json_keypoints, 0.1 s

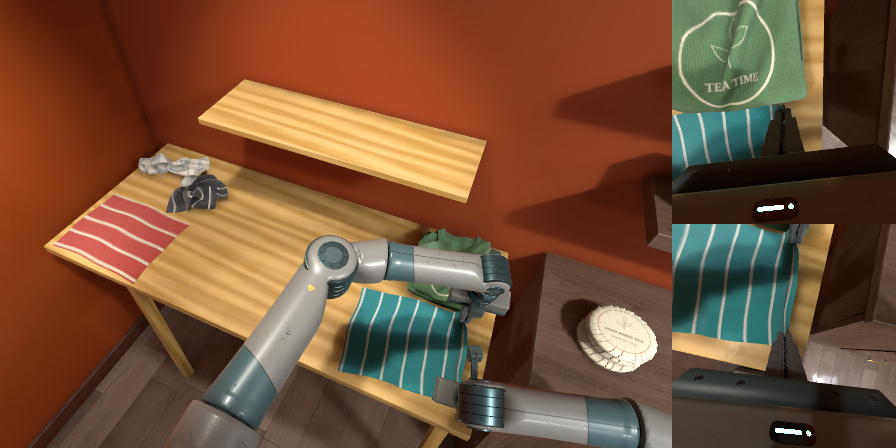R 502 -113 40, 42 3 -91, 11 -99 2, 2. L 707 -87 37, 19 1 -98, 11 -99 1, 4. Base. Camera 70 13 983, 62 26 -74, 41 -91 2
{"right": {"points": [451.7, -115.7, 149.0, 500.8, -101.4, 39.8, 503.2, -123.7, 40.3]}, "left": {"points": [683.5, -88.0, 155.2, 707.8, -98.9, 37.6, 705.3, -75.4, 37.3]}, "base": [0.0, 0.0, 0.000]}

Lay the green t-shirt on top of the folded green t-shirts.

{"right": {"points": [448.4, -88.5, 190.8, 497.9, -78.4, 81.4, 500.3, -101.0, 82.8]}, "left": {"points": [680.3, -60.7, 197.6, 704.8, -74.9, 80.6, 702.7, -55.1, 79.4]}}
